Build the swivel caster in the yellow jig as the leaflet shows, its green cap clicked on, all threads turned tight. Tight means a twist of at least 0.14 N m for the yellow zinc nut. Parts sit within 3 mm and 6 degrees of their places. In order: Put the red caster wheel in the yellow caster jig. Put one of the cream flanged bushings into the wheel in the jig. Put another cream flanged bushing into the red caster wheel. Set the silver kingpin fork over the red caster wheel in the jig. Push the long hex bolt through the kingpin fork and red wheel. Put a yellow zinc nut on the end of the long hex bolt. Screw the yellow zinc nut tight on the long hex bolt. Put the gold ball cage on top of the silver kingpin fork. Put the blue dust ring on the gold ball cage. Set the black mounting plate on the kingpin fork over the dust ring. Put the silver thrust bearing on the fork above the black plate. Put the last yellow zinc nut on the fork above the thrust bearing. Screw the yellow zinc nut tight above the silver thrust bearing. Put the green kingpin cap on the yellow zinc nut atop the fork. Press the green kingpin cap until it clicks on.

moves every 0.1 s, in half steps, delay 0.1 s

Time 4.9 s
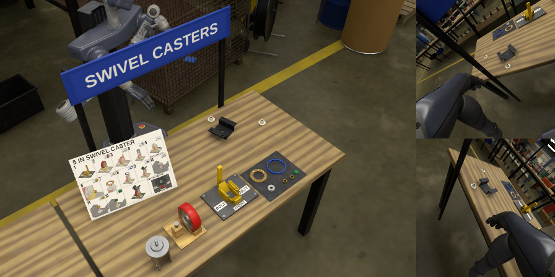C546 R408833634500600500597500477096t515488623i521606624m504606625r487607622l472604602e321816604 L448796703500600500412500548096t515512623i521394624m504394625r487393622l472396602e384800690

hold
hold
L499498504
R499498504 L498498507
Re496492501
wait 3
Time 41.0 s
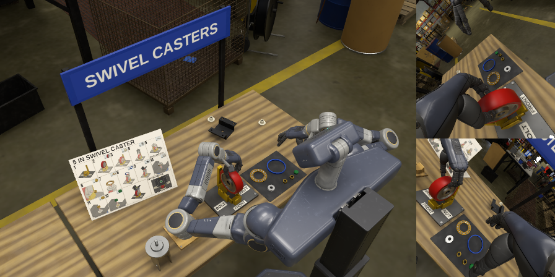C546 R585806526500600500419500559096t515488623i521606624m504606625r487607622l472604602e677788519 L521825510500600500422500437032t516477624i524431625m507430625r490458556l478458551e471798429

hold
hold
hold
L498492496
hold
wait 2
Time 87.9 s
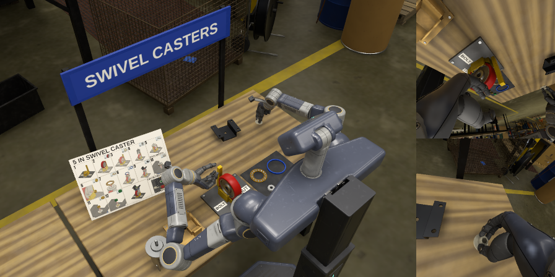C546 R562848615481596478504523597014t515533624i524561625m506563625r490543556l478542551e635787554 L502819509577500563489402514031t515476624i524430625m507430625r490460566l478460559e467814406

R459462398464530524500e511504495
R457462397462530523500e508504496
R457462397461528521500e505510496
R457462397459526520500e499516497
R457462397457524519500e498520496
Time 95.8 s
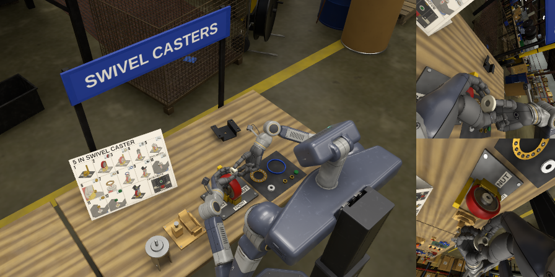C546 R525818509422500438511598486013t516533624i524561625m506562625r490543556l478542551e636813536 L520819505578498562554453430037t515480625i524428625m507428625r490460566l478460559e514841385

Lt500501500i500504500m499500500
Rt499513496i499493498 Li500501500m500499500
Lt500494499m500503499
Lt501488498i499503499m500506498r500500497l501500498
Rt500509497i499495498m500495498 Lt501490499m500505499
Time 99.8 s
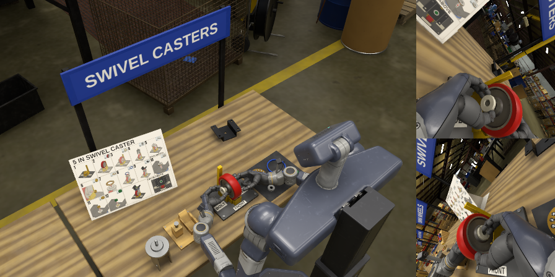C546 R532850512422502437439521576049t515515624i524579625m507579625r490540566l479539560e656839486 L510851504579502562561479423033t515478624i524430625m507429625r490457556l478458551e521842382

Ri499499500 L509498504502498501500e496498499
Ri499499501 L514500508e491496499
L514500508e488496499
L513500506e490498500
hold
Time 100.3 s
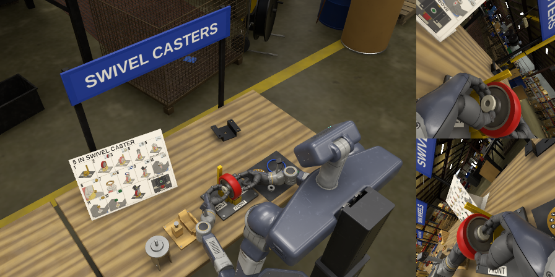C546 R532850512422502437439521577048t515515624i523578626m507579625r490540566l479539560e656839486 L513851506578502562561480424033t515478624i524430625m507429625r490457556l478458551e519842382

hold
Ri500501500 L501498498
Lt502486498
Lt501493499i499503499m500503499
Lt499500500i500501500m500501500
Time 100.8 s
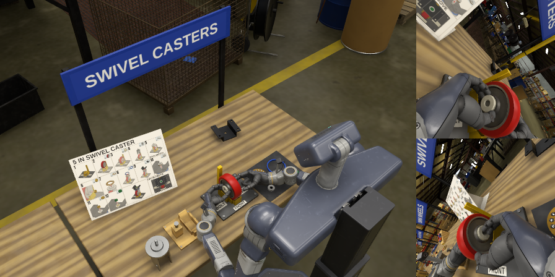C546 R532850512422502437439521576048t515515624i523578626m507579625r490540566l479539560e656839486 L513851506578502562561480424033t516479624i524430625m507429625r490457556l478458551e519842382

Lt499501500i500499500m500498500
Lt500503500i500497500m500497500
Ri501501499 Lt500503500i500496500m500496500
Lt500505500i500494500m500494500r500501502l500501501
Lt500503500i500495500m500494500r500504503l501502505
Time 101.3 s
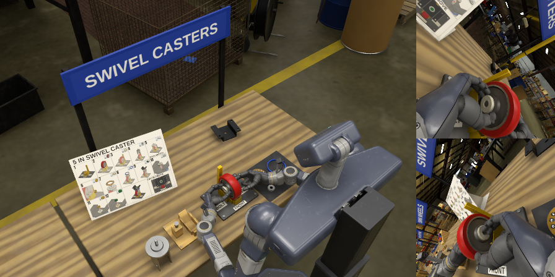C546 R532850511422502437439521576048t515515624i524578625m507579625r490540566l479539560e656839486 L513851506578502562561480424042t515483624i524426625m507425625r490457556l478458551e519842382

Lm500494500r500501505l500501503
Li500498500m499496500r500501503l501502506
Lr500499505
L497500491
L488500475r500499503l500500502e482484477
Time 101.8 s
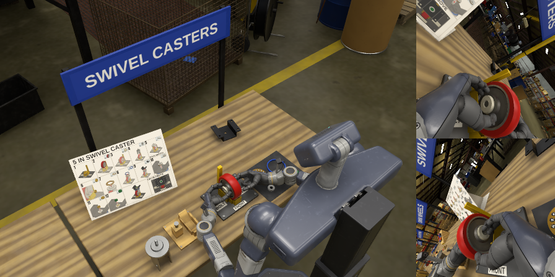C546 R532850512422502437439521576049t515515624i524579625m507579625r490540566l479539560e656839486 L513851505578502562562480424049t515485624i524422625m506419625r490459563l479461558e519841381

L495496465499502502500m500501501r500500502e473474462
L518490464m500502500e481472457
R500498497 L530490475500500500500e490478466
R497498493i499500501e502496511 L529496493m500506499r500501501e489488485
L524498504m500509500e489496502
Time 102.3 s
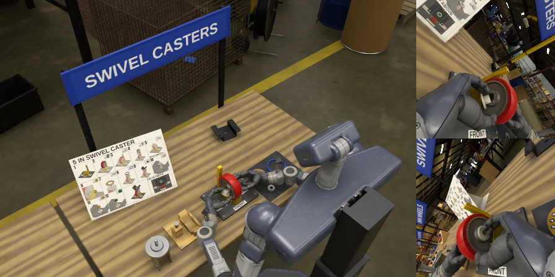C546 R532850512422502438440521577048t515515624i524578625m507579625r490540566l479539560e656839487 L514850499577504563563480425052t515485624i524422625m506413625r490459565l478461559e514835372

L521498505m500512500
Lm499511499
R497500491501498498500 L504500498m499508499
Lm499508499
Lm499508499
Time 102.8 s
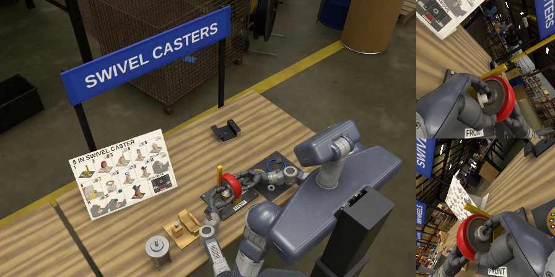C546 R532850512422503438440521577048t515515624i523578625m507579625r490540566l479539560e657838487 L516850500578503563562480424048t515485624i524422625m507420626r490460566l479461559e514835373

Ri500501500 L503494500m499508499
L500486500
L491478496495500507500
L474472489487500515500m500497500
L472472488481500523500m500495500
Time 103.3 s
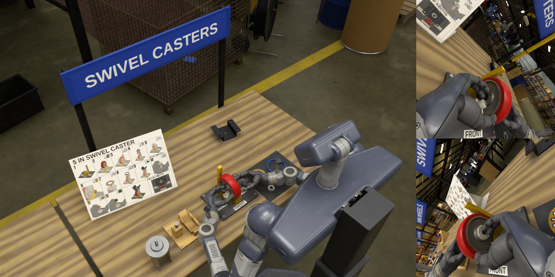C546 R531850511422503437439521577049t515515624i524579625m507578625r490540566l479539560e657838488 L513846498578514562563479425045t515485624i524422625m506426625r490460566l479461559e506830371

Rm500500501 L481480492481500528500m500495500e404420491
Ri500499500 L488484496479500530500e406414505
L491486499479500527500e417416518
L497486500483502525500e457456516
L497490500483500525500e496504512
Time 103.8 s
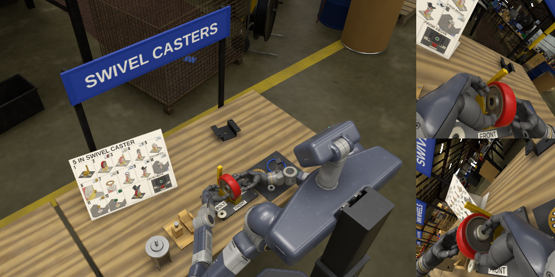C546 R531850511422503437439521577048t515515624i524578625m506578625r490540566l479539560e657838488 L510843498572542556567483427047t515484624i524422625m506422625r490460566l479461559e484810372

L494492501481498523500
L493494500483498525500
L494494501485500521500
Rm499501501 L497496500491500513500
R500498497
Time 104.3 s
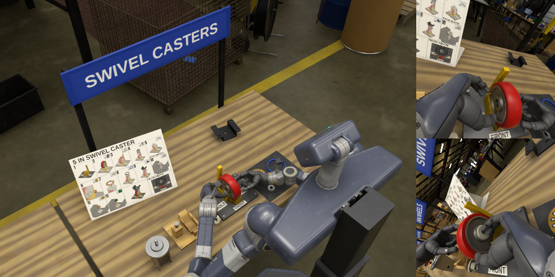C546 R531850511422503437439521577048t515515624i524578625m506578625r490540566l479539560e657838488 L508842498561563549570486430047t515484624i524422625m506422625r490460566l479461559e483813376

Rm499502501
hold
Rm500502500
Rm501502500 Lt500501500i499499501
Lt500506501i498492502m500509496
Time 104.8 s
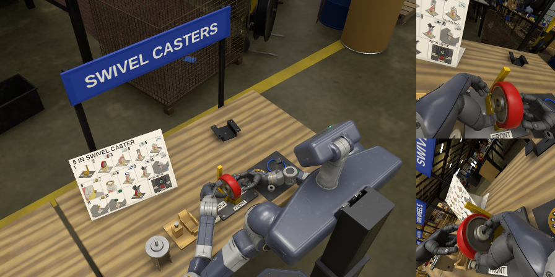C546 R531850511422503437439521577048t515515624i524578625m506578625r490540566l479539560e657838488 L508842498561563549570486430047t515484624i524422625m506422625r490460566l479461559e484813376

Lt500515501i495483501m499522483
Rm500502501 Lt500522500i494478499m499531464
Rm500502501 Lt500522498i494481497m500523459
Li495489497m501512471
hold
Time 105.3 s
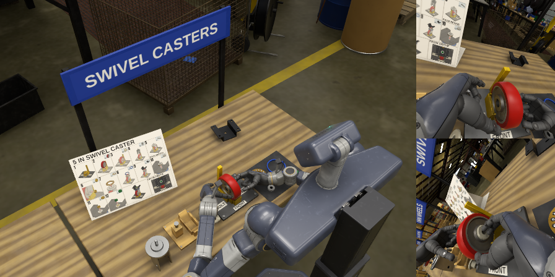C546 R531850511422503437439521577048t515515624i524578625m506578625r490540566l479539560e657838488 L508842498561563549570486430069t515510624i516396624m506455581r490460566l479461559e484813376

Lm501502493
Lm500500495
L503500500497500505500t500488502i500507502
L508502503490500510500t500483502i500511502
L514506508486502517500t500485501i500511501
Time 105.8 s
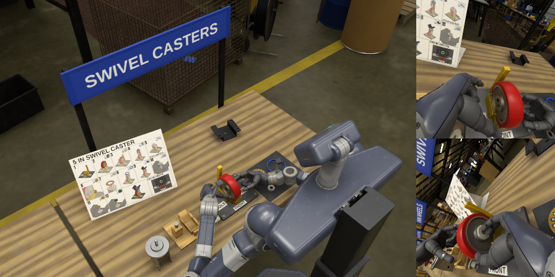C546 R531850511422503437439521577048t515515624i524578625m506578625r490540566l479539560e657838488 L509843498557568545571486431054t515499625i515403626m506456574r490460566l479461559e483814379

L516508511484502523500t500490500i500512500
L515508510484500523500t500491499i500510499
L511506508486500520500t500487500i500511500
L509504504491500513500t500488500i500512500
Lt500499500i500503500
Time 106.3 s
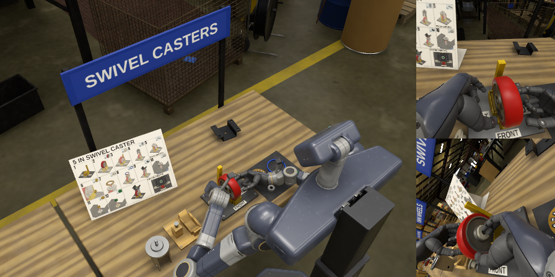C546 R531850511422503437439521577048t515515624i524578625m506578625r490540566l479539560e657838488 L511846500545582536572490432032t515484625i515418625m506456574r490460566l479461559e479815391

Lt501496499i501507499m500500499r500500499l500500499
Rm501503500 Lt500498500i500505500m500501500r500500501l501500500
Lt500497500i500505500
Lm500500501r500500501l500500501
Lt500493499i500507499m500500499r500500498l500500499
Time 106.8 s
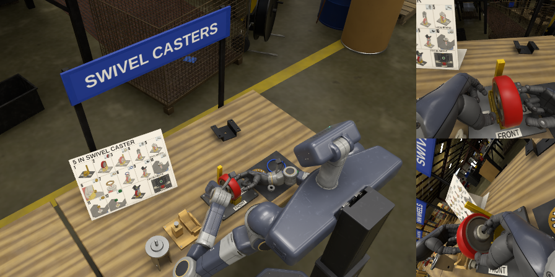C546 R531850511422503437439521577049t515515624i524578625m507580625r490540566l479539560e657838488 L511846500545582536572490432025t515482624i515425625m506457574r490460566l479461559e479815391

Rm500501501 Lt500498500i500502500m500499500r500500499l500500501
Lt500501500i500499500
Lt500503501m500500501r500500501l500500501
Rm499500501 Lt500502500
hold
hold
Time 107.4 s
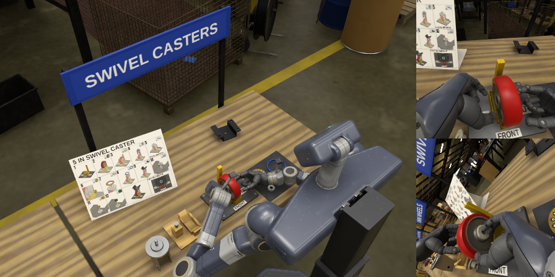C546 R531850511422503437439521577049t515515624i524578625m507579625r490540566l479539560e657838488 L511846500545582536572490432024t515481625i515426625m506457574r490460566l479461560e479815391

hold
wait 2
Li500499500
Lt500506501i501495501m500499509
Lt500514502i502485502m499491529
Rm500499500 Lt500525500i505476500m499464546
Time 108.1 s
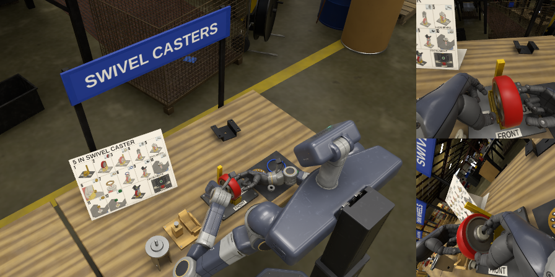C546 R531850511422503437439521577049t515515624i524578625m506579626r490540566l479539560e657838488 L511846500545582536572490432033t515486625i516419626m506456585r490460566l479461560e479815391

Lt501524498i506478499m500442540
Lt500517497i506487498m501447521
Lt500509498i504494499m501473506
Li502496499m501488500
hold
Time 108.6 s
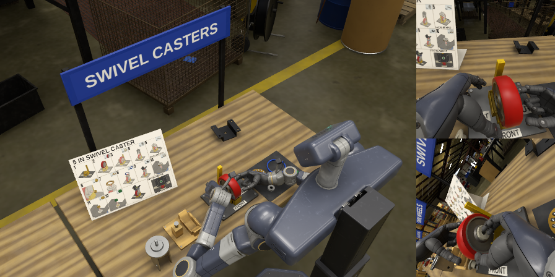C546 R531850511422503437439521577048t515515624i524578625m506578625r490540566l479539560e657838488 L511846500545582536572490432096t515512623i524396625m506397626r490460566l479461560e479815391

hold
L489506480502512504500t500489501i500509501m500507499e492474470
L477516460504526508500i500512501m500512500
Rm501500500 L466524440508538510500t500487501i500513500m500512500
L462528429510546510500t500488500i500510500m500512500
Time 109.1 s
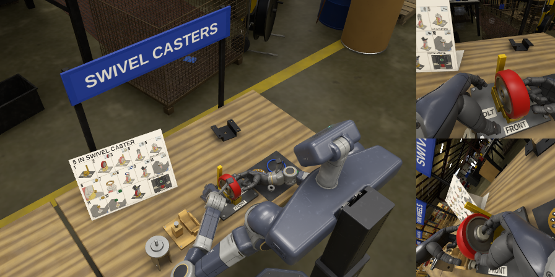C546 R531850511422503437439521577048t515515624i524578625m506578625r490540566l479539560e657838488 L506850490548583529555497417077t515499624i524408625m506406625r490460566l479461560e477805380

L463524438509540509500t500488500i500511500m500512500
L469518457507528507500t500495500i500505500m500510500e475394490
L475516466505524506500t500495500i500504500m500505500e493446493
Rm499500500 L480516466504522508500t500497500m500501500e519512469
L487518469505520506500t500499500i500502500m500501500e537558457
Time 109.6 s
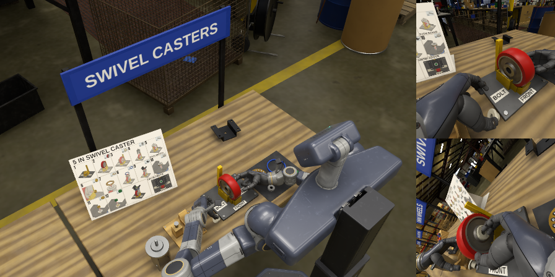C546 R531850511422503437439521577048t515515624i524578625m507578625r490540566l479539560e657838488 L498856479548585521532505406057t515489624i524416626m506417625r490460566l479461560e475786371

L502526480505516503500t500498500m500503500l500500499e536568474
L507526490502512501500t500492499i500504499m500505499r500500498l500500498
Rm500500501 L505514496t500499500i500501500m500500499r499500500l501500500
Lm500498500
L503500500r500500501l500500501
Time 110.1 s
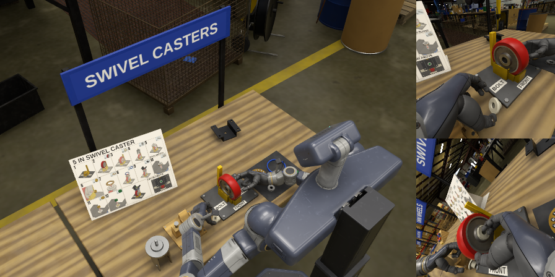C546 R531850511422503437439521577048t515515624i524578625m506578625r490540566l479539560e657838488 L499860477549585519526507404054t515487624i524418625m506418625r490460566l479461560e480796367

Lt500502500
hold
Rm500501500
hold
L501498498502500501500
hold
Rm500501501
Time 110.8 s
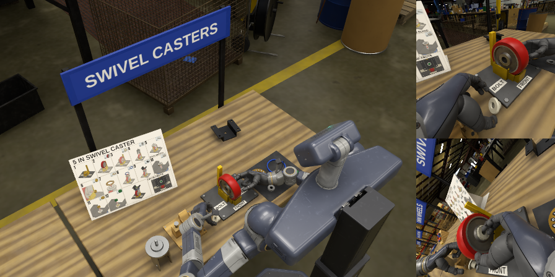C546 R531850511422503437439521577048t515515624i524578625m506578625r490540566l479539560e657838488 L499860477548585519526507404055t515488624i524418625m506417625r490460566l478461560e480796367

L503504500
L508514503
L514520505500502497500
L514520505
L510516502500500500500
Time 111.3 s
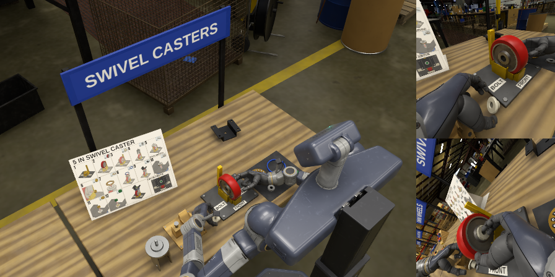C546 R531850511422503437439521577048t515515624i524578625m506578625r490540566l479539560e657838488 L501864478550585519525507403055t515488624i524418625m506417625r490460566l478461560e480799369

L509512501
L507510500
Rm500502500
hold
Lt500496500i500503500m500503500
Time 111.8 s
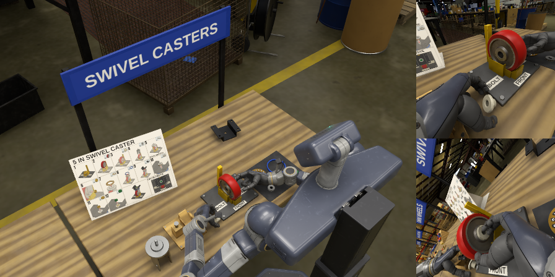C546 R531850511422503437439521577048t515515624i524578625m506578625r490540566l479539560e657838488 L502866478549585519525507403055t515488624i524418625m506417625r490460566l478461560e480800369

Lt500495500i500505500m500505500
Lt500495500i500505500m500505500
Rm500501501 Lt500496500i500505500m500505500
Lt500496500i500505500m500505500
Lt500496500i500505500m500505500
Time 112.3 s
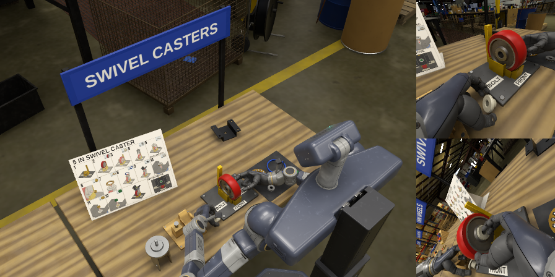C546 R531850511422503437439521577048t515515624i524578625m506578625r490540566l479539560e657838488 L502866478549585519525507403044t515483624i524424626m506424625r490460566l478461560e480800369

Lt500496500i500505500m500505500
Lt500496500i500505500m500505500
Lt500496500i500506500m500505500
Lt500498500i500501500m500501500
Lt500492499i499503499m500502499r500500499l501500499
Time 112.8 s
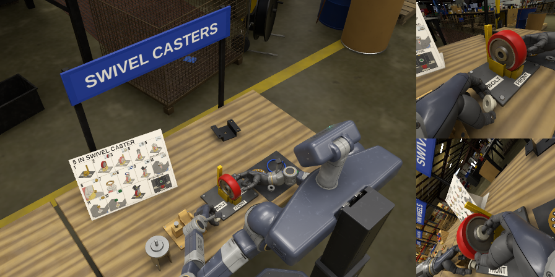C546 R531850511422503437439521577048t515515624i524578625m506578625r490540566l479539560e657838488 L502866478549585519525507403035t515480625i524430626m506430626r490460566l478461560e480800369

Rm500502501 Lt501486497i499505498m500504498r500500497l501500497
Lt501485497i499507498m500506498
L503490500t501484497i499508499m500508498r500500497l501500497
L502478501t501485497i499508499r500500497l501500497
L502466504i500505499
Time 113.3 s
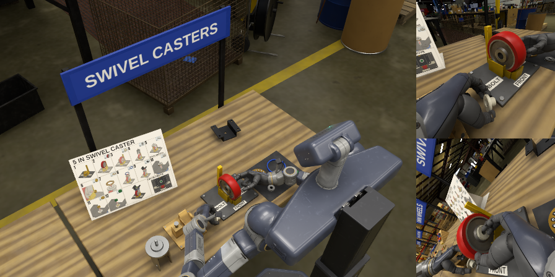C546 R531850511422503437439521577048t515515624i524578625m506578625r490540566l479539560e657838488 L502864478549585519525507404031t516477624i523434625m506429626r490460562l479461556e480799369

L505456506m500510497r500500497l500500498e483466507
L504456508r500500497l500500498e482464509
L505462506e487472508
L505478503r500499498l500499498e493484503
hold
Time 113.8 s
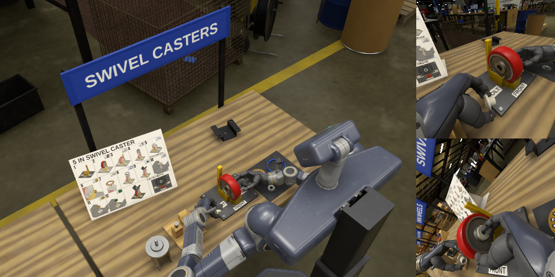C546 R531850511422503437439521577048t515515624i524578625m506578625r490540566l479539560e657838488 L503854480549585519525507403030t516477624i524434625m506429626r491460558l479461553e476791371

L501498498
Lt500487497i499502500r499499499l500499499
L502498501
R506500502 L509482511501496498500
R514498508e510494510 L518464523500490497500r500499499l500499499
R525486517m500501500e523480526 L530448533498486496500t499492498i500501499m500508497e476468534
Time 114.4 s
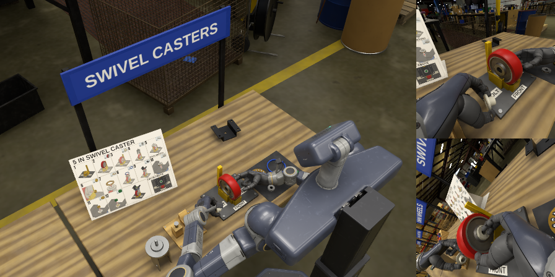C546 R532850511422503437439521576049t515515624i524578625m506580626r490540566l479539560e658838488 L504851482550584520528507404030t516477624i523434625m506429626r490459557l478459551e473786374

R532470525m500499499e534468538 L536438542498482496500r500498499e488508531
R530448523498500499500e539454552 L539428549498480496500
R523418519493500495500e543436574 L541422553497476493500t499490498
R513414509482500487500t500505500i500495500m500495500e540406603 L540420555497476493500t500488498m500508498
R505438503468500475500e525378625 L538426551499478494500t500487497i500502500m500509497
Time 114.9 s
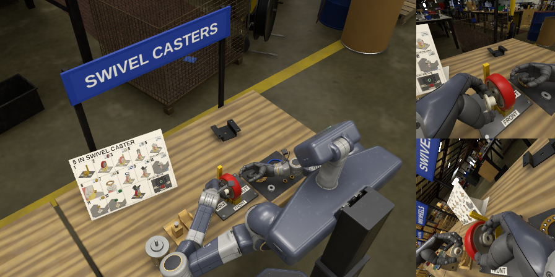C546 R539836517422503437440526575048t515515624i524578625m506579625r490540566l479539560e669821507 L514832495549583527545503411031t515477624i524434624m506429625r490457556l478458551e469791388

R499460502457502467500m500495500e500366622 L534436543499480494500t500486497m500510497
R496472499450502463500t500504500m500498500 L527450531498484496500
R494478498449502462500t500500501 L518466520500490497500
R494480498449502462500t500502500i500498500m500498500 L509484509t500488498i499503500
R495480497449502462500t500499500i501500500m500499500 L503496500i498509498m500502500
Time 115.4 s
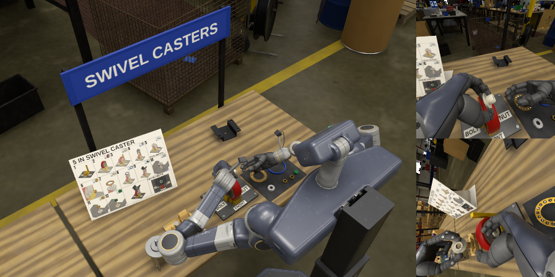C546 R538827517423502436457572554038t515520625i524573625m506574625r490540566l479539560e663784535 L521819505547582533557500418023t514472623i525431625m506437623r490457556l478458551e466790404

R494480498450502460500i500501500m501500500 Li498511498
R496482499450502460500t500499500i500501500m500501500 Lt501491498i498512497
R496482499450502460500 Lt502489498m500501501
R492480497450500463500e463488518 Lt502488497
R490480493452500464500e467524516 Li498511497
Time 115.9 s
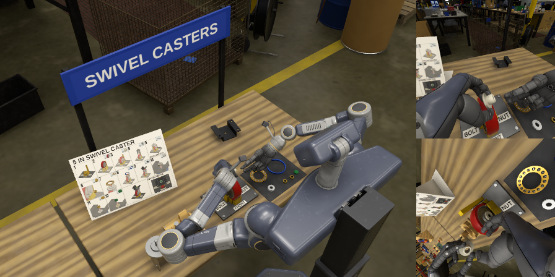C546 R536821517422501437492599512038t515520624i524573625m506573625r490540566l479539560e652770542 L521819505548582533557500418022t514472624i524433626m506438624r490457556l478458551e466790403

R485486487460500470500e464534516 Lt503487497i498512498m500501500
R475494480477500481500e463518515 Li498512497
R474496477491500491500
R486498485
R496500495500500500500
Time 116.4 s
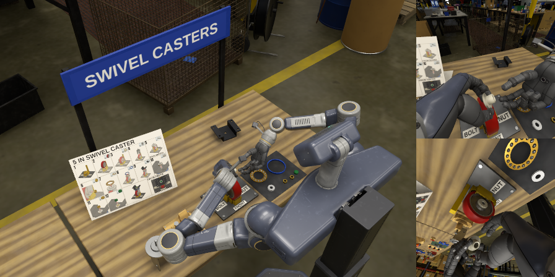C546 R530819513422501437511598487039t515520624i524573625m506573625r490540566l479539560e643773545 L521819505548582533557500418022t514472624i524433626m506438624r490457556l478458551e466790403

hold
R503498500
hold
hold
hold
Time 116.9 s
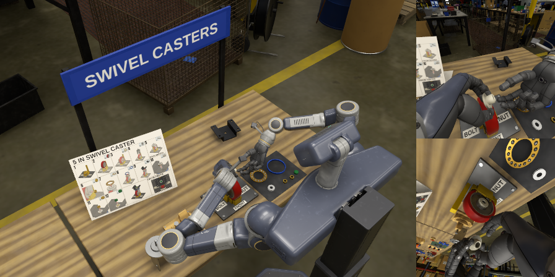C546 R530819513422500437511598486039t515520624i524573625m506573625r490540566l479539560e643773545 L521819505548582533557500418022t514473624i524433626m506438624r490457556l478458551e466790403

hold
R502498497e506512499
Re507534497
Re506556495
Re506566492
Re502566490 Lt504486496
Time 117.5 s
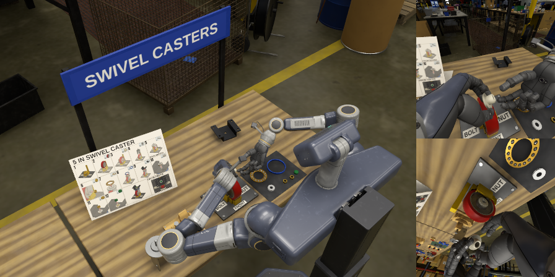C546 R531819513422500437511598486039t515520624i524573625m506573625r490540566l479539560e645784544 L521819505548582533557500418022t514473624i524433626m506438624r490457556l478458551e466790403

Re498560489
R500496497508502496500e492524497
R498490496518504488500
R497486493525506481500
R497486491529506479500
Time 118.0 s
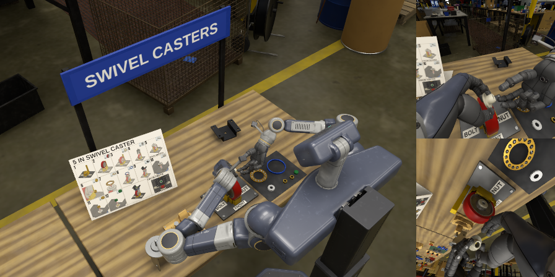C546 R530818513421511440517598495039t515520624i524573625m506573625r490540566l479539560e643783544 L521819505548582533557500418021t515472624i524432626m506439624r490457556l478458551e466790403

R497484491529506479500 Lm500499501
R496484492529506479500
R494488491529506479500
R492490490527506479500e445418498
R489496488519504487500
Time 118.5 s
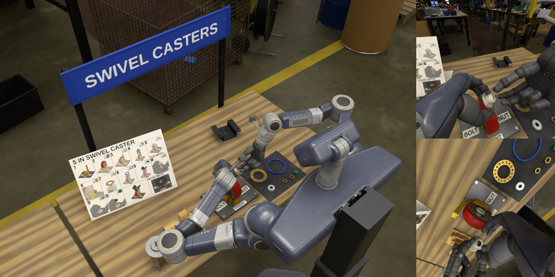C546 R529816512423542452537591520039t515520624i524573625m506573625r490540566l479539560e631760546 L521819505548582533557500418021t515472624i524432626m506439625r490457556l478458551e466790403

R483506486509502494500e461468497
R484510489501500498500e470486498
R489508492e478498500
R495504494
hold
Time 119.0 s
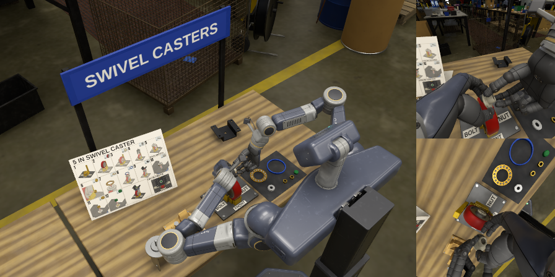C546 R525817509425549455542587525039t515520624i524573625m506573625r490540566l479539560e624755546 L521819505548582533557500418021t515472624i524432626m506438625r490457556l478458551e466790403

hold
Rt500505500i500495500m500495500
hold
Rt500505500i500495500m500495500
Rt500505500i500495500m500495500
Rt500504500i500495500m500495500
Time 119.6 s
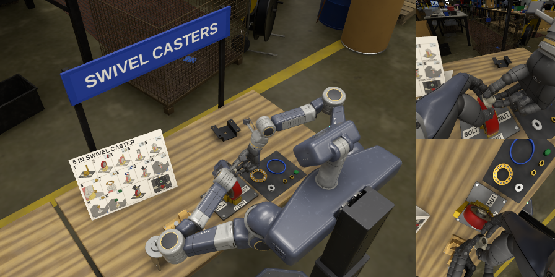C546 R525817509425549455542587525028t515525624i524568625m506568625r490540566l479539560e624755546 L521819505548582533557500418021t515472624i524432626m506438625r490457556l478458551e466790403

Rt500504500i500495500m500495500
Rt500504500i500494500m500495500 Lt502488497
Rt500504500i500494500m500495500
Rt500504500i500494500m500495500
Rt500502499i500498499m500499499
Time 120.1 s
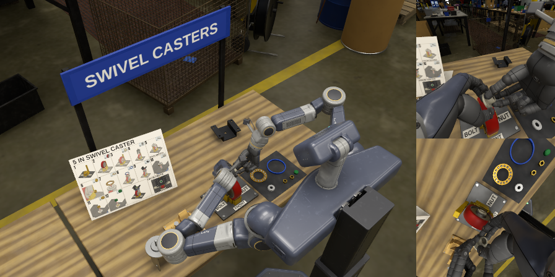C546 R525817509425549455542587525016t515530625i524561626m506561626r490540566l479539560e624755546 L521819505548582533557500418021t515472624i524432626m506438625r490457556l478458551e466790403

Rt501508497i499496498m500497498r500500499l500501499
Rt501513496i498494497m500495497r500500497l501500497
Rt501515495i498493497m500494497
Rt501513496r500500497l501501497
Ri499492498r500500497l501501497
